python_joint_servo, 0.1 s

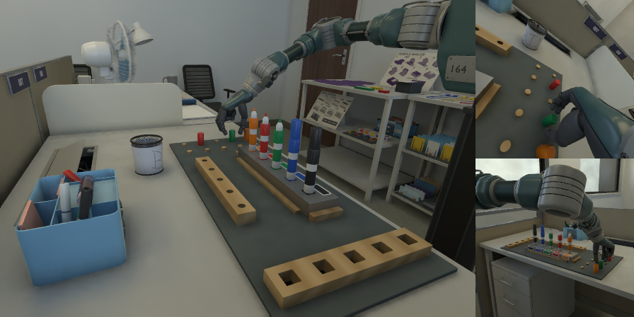R joints 96 88 -118 104 -125 39 -130, 488 -449 47, 0 0 -100, 97 -24 0, 36, tips 15 22 125, 24 73 125, 6 72 125, -10 40 66, -21 39 59. Torso joints 621. Base. Camera 840 393 304, -38 -85 -36, -92 40 3
arm.servo_j([1.672, 1.531, -2.065, 1.814, -2.190, 0.679, -2.270])
arm.gripper.move(0.036)
arm.move_thumb(0.015, 0.022, 0.125)
arm.move_index(0.024, 0.073, 0.125)
arm.move_middle(0.006, 0.072, 0.125)
arm.move_ring(-0.010, 0.040, 0.066)
arm.move_little(-0.021, 0.039, 0.059)
torso.move(0.621)
base.move(0.000, 0.000, 0.000)

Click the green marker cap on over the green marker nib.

arm.servo_j([1.660, 1.527, -2.069, 1.809, -2.203, 0.666, -2.255])
arm.move_index(0.023, 0.073, 0.126)
arm.move_middle(0.006, 0.073, 0.126)
arm.move_ring(-0.010, 0.040, 0.065)
